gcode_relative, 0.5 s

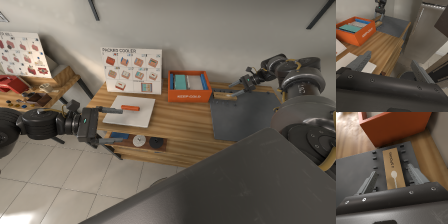R 478 -677 75, 36 59 -72, 86 -52 0, 84. L 401 50 225, -14 -89 -43, -97 21 -13, 110. Base. Camera 118 -31 599, 56 -25 -79, -41 -91 0

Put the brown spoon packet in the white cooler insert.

T1 G91 G1 X12.2 Y20.3 Z-39.3
